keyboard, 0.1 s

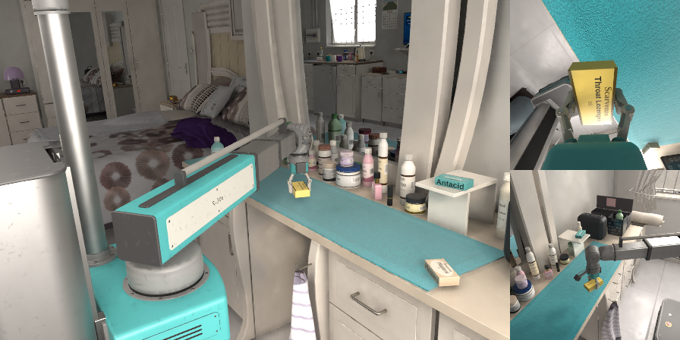R 121 514 1454, 0 100 0, 99 0 12, 49. Camera 625, -2 29 96, 100 6 0

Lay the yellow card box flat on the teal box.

> r9 x3
